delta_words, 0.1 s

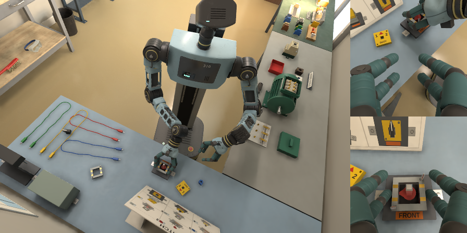R 44 1067 334, -33 67 -67, -90 -1 44, 63, tips 19 -40 131, 19 39 131, -19 36 131, -19 -38 131. L 250 980 379, -63 74 -22, -33 0 94, 30, tips 19 23 131, 19 -23 131, -19 -23 131, -19 23 131. Base. Camera 1119, 9 85 52, 99 -10 0

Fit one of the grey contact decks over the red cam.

R up 6 open 1t500500500i500500500m500503500r500497500 L left 1 down 1 near 3 ccw 2 open 8t500505500i500496500m500496500r500504500
